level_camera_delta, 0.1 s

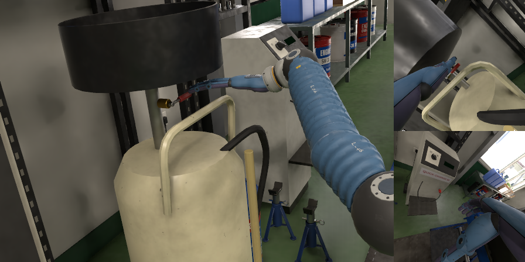R 764 235 1578, 0 100 0, -22 0 97, 116, tips 15 -27 139, 23 111 142, 6 111 142, -11 112 137. L 44 376 1048, -47 87 16, 78 50 -37, 32, tips 62 -120 84, 28 -163 109, 4 -171 118, -19 -162 112. Camera 1223, -4 36 93, 99 12 0

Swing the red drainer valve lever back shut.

R500500500500500500500t500500500 L549495491499491500499i499502502m500500500r500500500
